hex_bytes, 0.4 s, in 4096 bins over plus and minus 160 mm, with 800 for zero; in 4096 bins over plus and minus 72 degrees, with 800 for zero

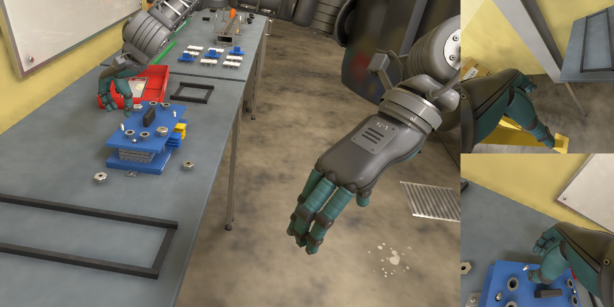R -252 404 773, 1 100 0, -84 1 54, 38, tips 15 20 124, 23 73 125, 6 73 125, -10 40 66. L 147 305 324, 0 100 0, 85 0 53, 96, tips 15 12 123, 21 -106 124, 4 -106 125, -12 -107 122. Base. Camera 533, 3 56 83, 100 -5 0

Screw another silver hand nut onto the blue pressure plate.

BE369487B8047FA47A9B1800800800800800800800800800800800800800800800800800800000800800800800800800800800800800800800800800800
